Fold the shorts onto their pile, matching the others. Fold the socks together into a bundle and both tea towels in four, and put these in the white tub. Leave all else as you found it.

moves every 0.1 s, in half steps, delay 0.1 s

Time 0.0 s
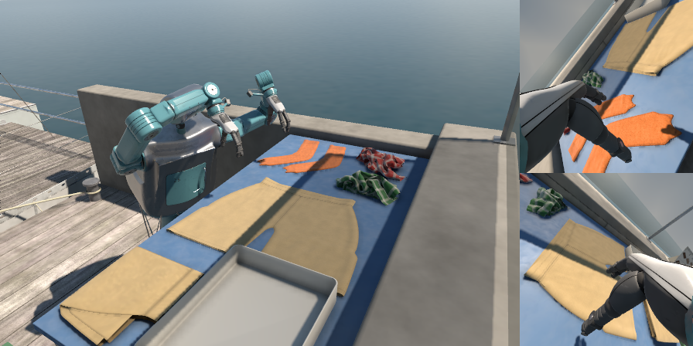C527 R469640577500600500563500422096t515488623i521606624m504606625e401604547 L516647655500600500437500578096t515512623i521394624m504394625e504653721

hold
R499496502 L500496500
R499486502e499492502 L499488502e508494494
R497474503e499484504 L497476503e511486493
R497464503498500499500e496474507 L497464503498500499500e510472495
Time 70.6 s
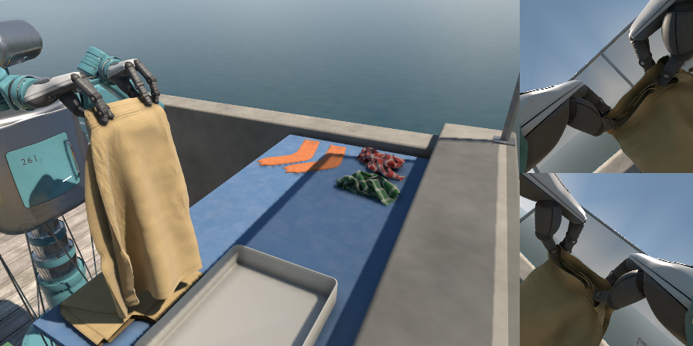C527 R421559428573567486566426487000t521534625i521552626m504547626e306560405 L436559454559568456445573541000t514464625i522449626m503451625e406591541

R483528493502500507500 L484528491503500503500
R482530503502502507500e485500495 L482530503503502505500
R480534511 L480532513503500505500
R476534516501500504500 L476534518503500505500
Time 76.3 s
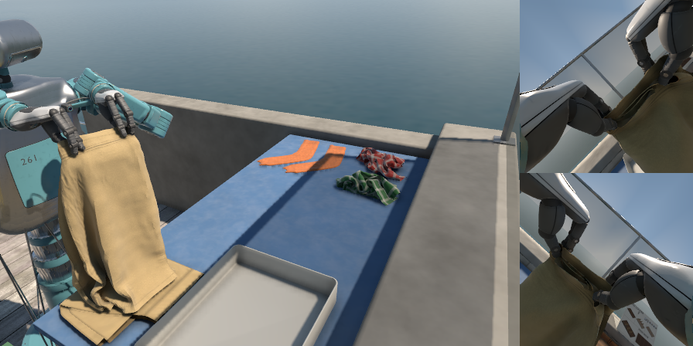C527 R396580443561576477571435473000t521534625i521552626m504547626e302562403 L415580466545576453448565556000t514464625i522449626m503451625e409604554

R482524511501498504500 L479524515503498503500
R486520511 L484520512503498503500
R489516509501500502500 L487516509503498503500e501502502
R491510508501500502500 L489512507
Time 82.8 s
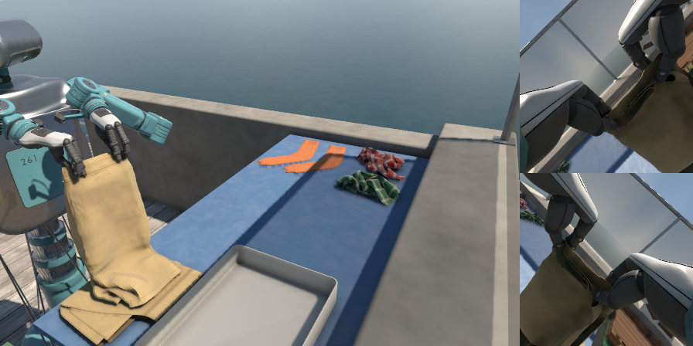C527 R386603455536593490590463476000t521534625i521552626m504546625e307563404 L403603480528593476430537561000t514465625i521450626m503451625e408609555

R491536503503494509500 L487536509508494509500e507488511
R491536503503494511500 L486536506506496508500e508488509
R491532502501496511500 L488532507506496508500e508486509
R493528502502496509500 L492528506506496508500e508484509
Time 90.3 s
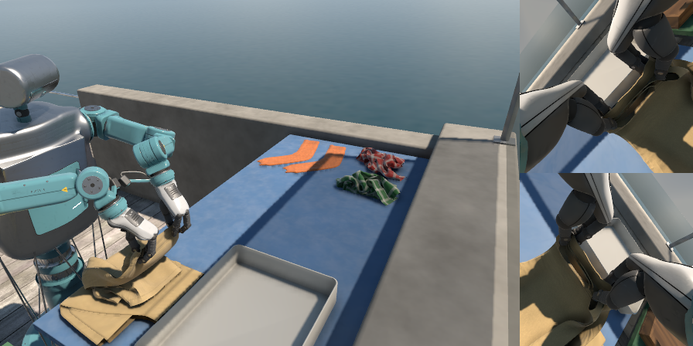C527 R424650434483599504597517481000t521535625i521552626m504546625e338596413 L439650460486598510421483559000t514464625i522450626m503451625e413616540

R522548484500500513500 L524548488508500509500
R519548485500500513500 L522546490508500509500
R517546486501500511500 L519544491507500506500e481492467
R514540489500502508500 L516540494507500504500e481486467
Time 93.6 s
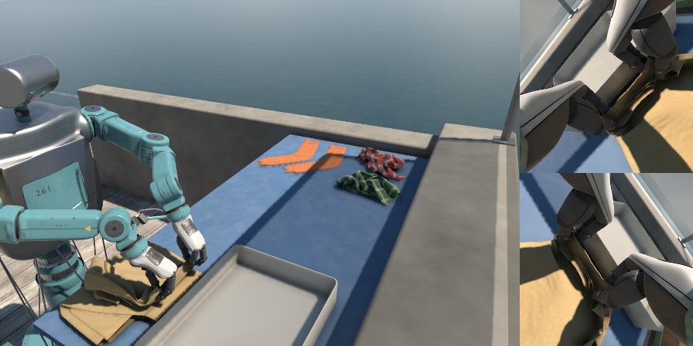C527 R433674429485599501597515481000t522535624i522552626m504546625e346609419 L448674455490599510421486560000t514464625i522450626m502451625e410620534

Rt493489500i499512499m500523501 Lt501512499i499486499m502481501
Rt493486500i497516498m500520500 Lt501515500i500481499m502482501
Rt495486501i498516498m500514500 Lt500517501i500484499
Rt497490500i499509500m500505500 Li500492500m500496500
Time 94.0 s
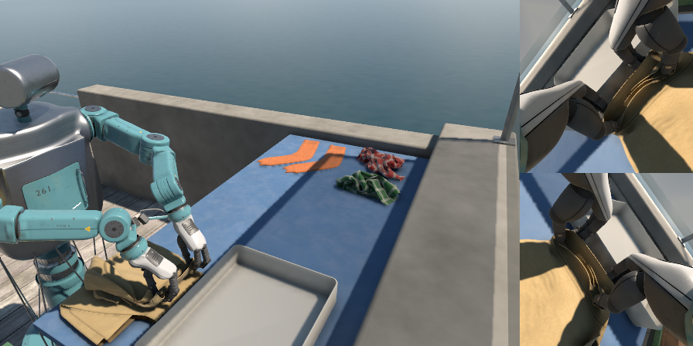C527 R433674428485599501597515480021t516528624i521563625m504566625e346609419 L448674456490599510421486559021t516471624i521437625m504434625e410620535

Rt499498500i500502501m500501500 Lt500502500i500499500
Rt501502500i501498501m500499500 Lt500498500i500502500
Rt502505500i501501500 Lt500497500
Rt502508499i500499499m500498499
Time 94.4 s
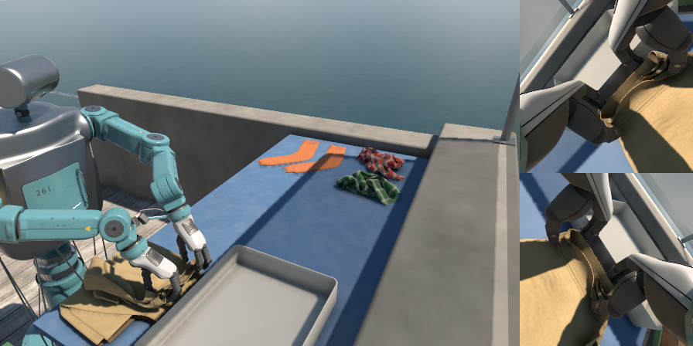C527 R433674429485599501597515480033t514522624i521571626m504570625e346609419 L448674456490599510421486559033t515478624i521429625m504430625e410620535

Rt501511498i500496499m500497499
Ri500496499
Rt500504500i500498500
Rt500500501
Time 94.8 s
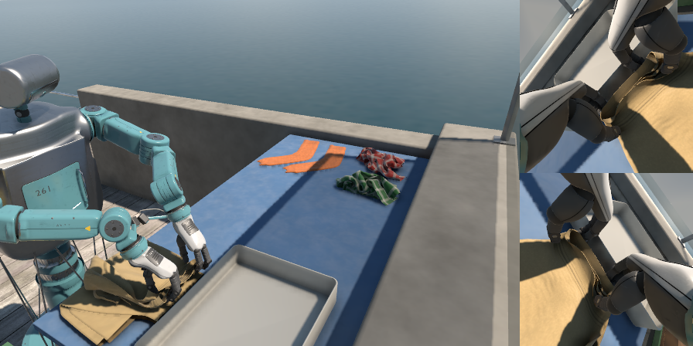C527 R433674429485599501597515480021t516532623i521569625m504568624e346609419 L448674456490599510421486559032t516477624i521430625m504430625e410620535

Rt500497501i500501500
Rm500499501
hold
Rt500498501i500500501
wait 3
R500500500501500498500t500501500i500499500m500499500 L500500500499500498500
R500500500499500496500 L500500500497500497500
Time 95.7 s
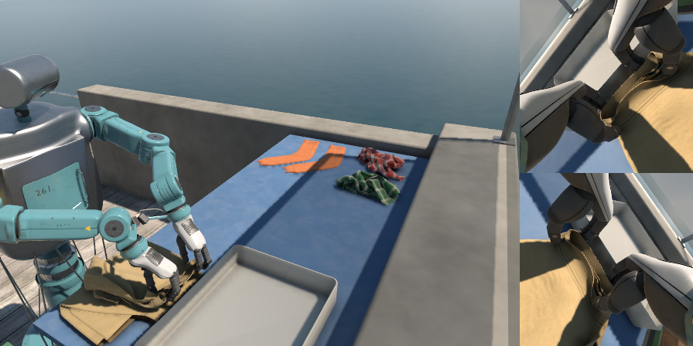C527 R433674429485599501597515480024t515529624i521569626m504566625e346609419 L448674456490599510421486559032t516477624i521430625m504430625e410620535

R501500498499502496500 L501500498497500497500
R501498498498502493500 L502500499495500494500
R501498496498502491500 L502500499494500492500
R501500496497502489500 L502500501492500491500
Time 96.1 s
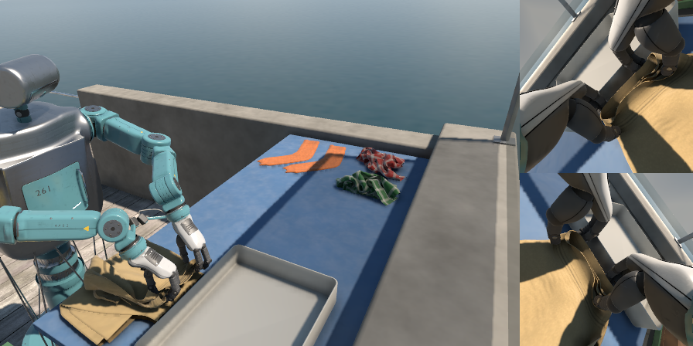C527 R433674429489599500597511480022t516530624i521569626m504566625e345609418 L449674455493599507420490560032t516477624i521430625m504430625e411621536

R503500497496502484500 L502500499491500489500t500495500i500503500m500501500
R503500497497502482500 L505500497491500489500t500492498i500505499m500503499
R503498497498502485500 L503500497489500488500
R503500497498502485500 L503500497489500488500t500496500
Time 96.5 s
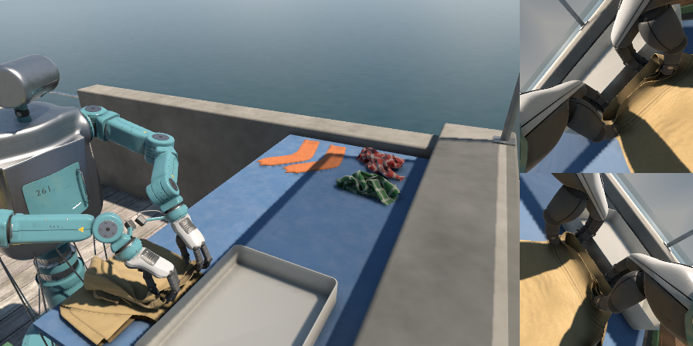C527 R434674428499600498598500478022t516530624i521569626m504566625e342609415 L450674455501600501420500560027t516473624i521432625m504431625e413623540

R503500497496502484500 L505500497489500488500t500500501m500501500
R502500494496502484500e487500488 L505500497489500486500t500502501i500499501
R504500495497504482500 L504500499489500486500m500501501e507504517
R505500497497504482500 L503500497489500488500
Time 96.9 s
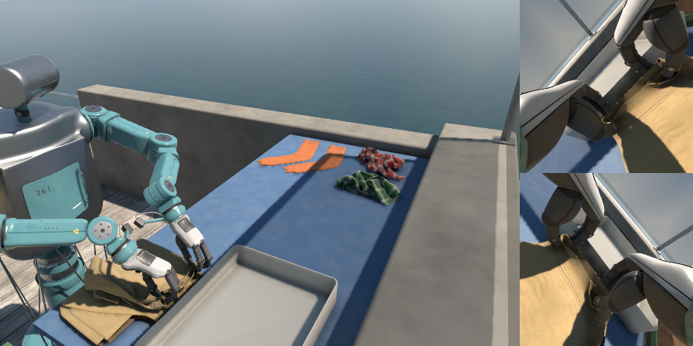C527 R435674427512599496596487476022t516530624i521569626m504566625e338610412 L451674454512599492421514559022t516471624i521434625m504433624e414625545

R503500497496502484500 L505498497489500488500
R503500497496502484500t500494500i500501500m500504500 L503500497491500489500t500504500i500497500m500497500
R505500497496502484500 L506500495491500487500t500505500
R505500497496502484500m500504500 L506500495489500486500
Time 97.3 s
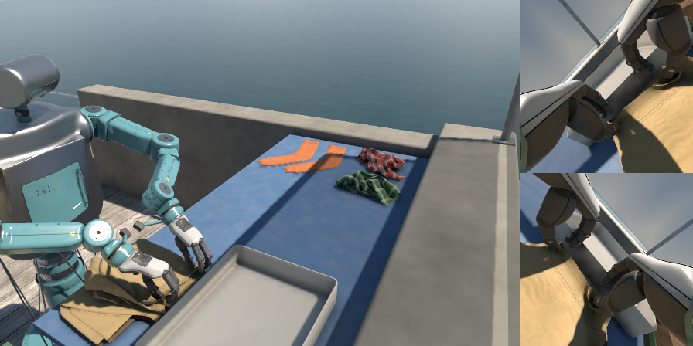C527 R436673426523597493594477475024t515529624i521569626m504566625e336613410 L452673453519597486422524558024t515472624i521433625m504433625e415626547

R506500495494504484500 L506502495489500486500
R507500496494504484500 L506500495489500486500
R507502496494502484500 L506500495489500486500
R506502495496502484500 L506500495489500486500
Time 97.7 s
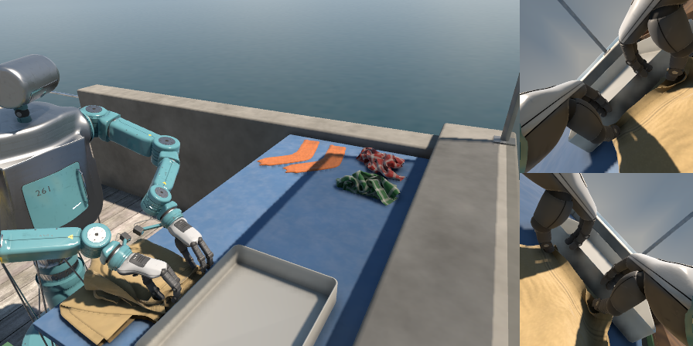C527 R438673425534594490590465474031t515524624i521570626m504570625e334617409 L454673452529593479425536556031t515476624i521430625m504430625e415629549

R506500495496502484500 L506500495489500486500
R506500495494504484500 L505502497491500487500
R506500495494504484500e496520501 L505500497491500487500
R505496497496502484500m500503501 L505496497491500489500
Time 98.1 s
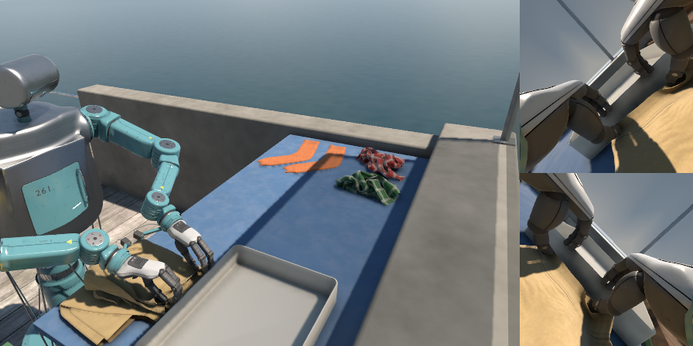C527 R440673424545588485584452473030t515524624i521570626m504568625e332624409 L455673450539588471430548553031t515476624i521430625m504431625e414633550

R503482497m500504501 L502484499e503494505
R502470499m500503501 L502470499e508478502
R502460499500500506500m500501500 L502460499503500503500
R500462500503502511500m500499500 L500462500508500509500
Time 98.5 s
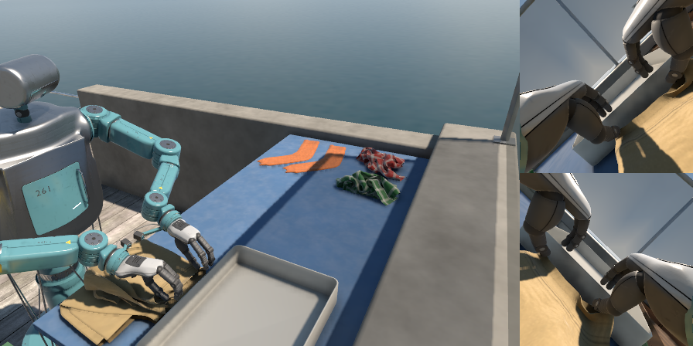C527 R441669423550585484581447473031t515524624i521570626m504571625e332623408 L456669450542585469432553551031t515476624i521430625m504430625e414632551

R498464499505502512500 L499462502509500511500
R495464496504500514500 L498462501507500511500
R493464494504500514500 L499464504507500511500
R492464493504502514500 L497464503509500511500
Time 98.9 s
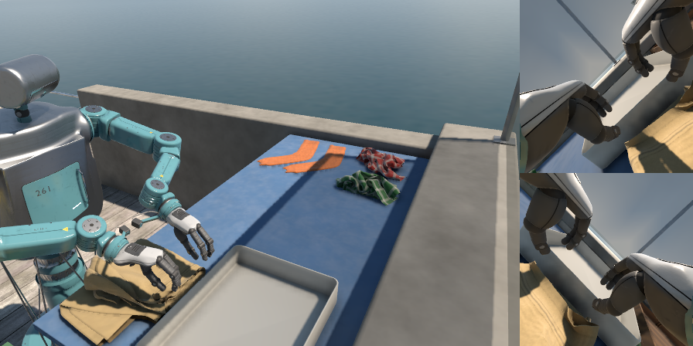C527 R440661423542589486585455472031t515524624i521570626m504570625e333615408 L456661450536589473429545553031t515476624i521430625m504430625e416626550

R490464493507502512500e499456498 L496464505509500511500
R488464492507502512500 L496464505507500511500
R486464492504502514500 L495466509507500511500
R484466491504500514500 L495466509509500511500e502466499
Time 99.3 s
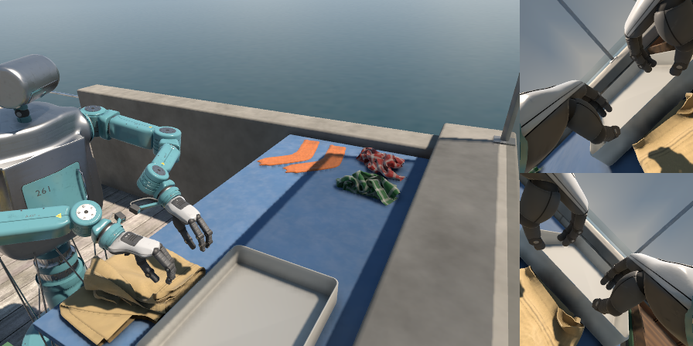C527 R437653422532594489589466469031t515524624i521570626m504570625e332605407 L454653452528594479425535556031t515476624i521430625m504430625e417618549

R480466490504500514500 L493466508509500511500e503464497
R478468489505502512500 L491466508509500511500
R480472490503502511500 L493472510507500511500
R482474490503500509500 L493474510506500508500
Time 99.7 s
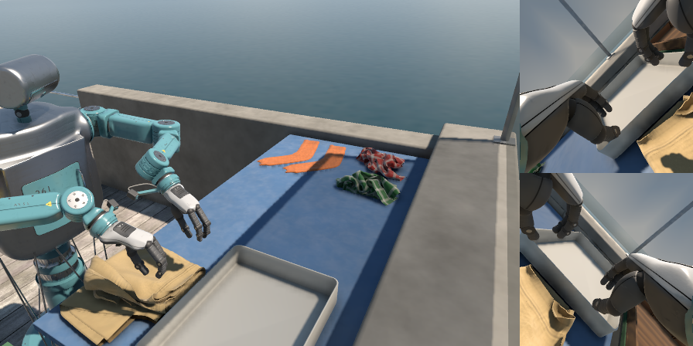C527 R433647420524597492591474467031t515524624i521570626m504570625e330600406 L453647454521597485423526558031t515476624i521430625m504430625e418613549

R484478491503500509500 L493480510506500508500
R487482494502500507500 L494484507505500506500
R489488495503502505500 L496488505503500505500
R493492496501502504500 L496492505
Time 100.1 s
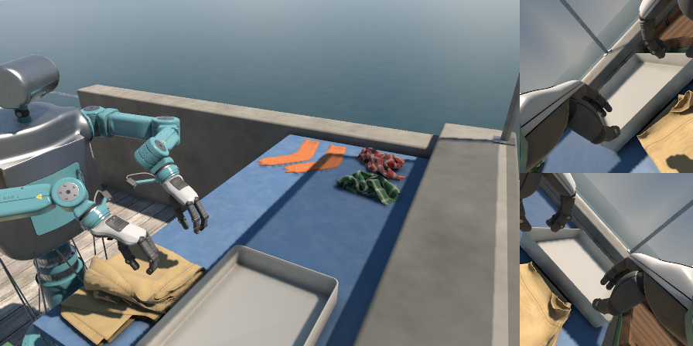C527 R429642418518598494592481467031t515524624i521570626m504570625e328596405 L451642456515598489422519559031t515476624i521430625m504430625e418609549

R497496497 L499494504501500502500
L500498500
R500500500
hold
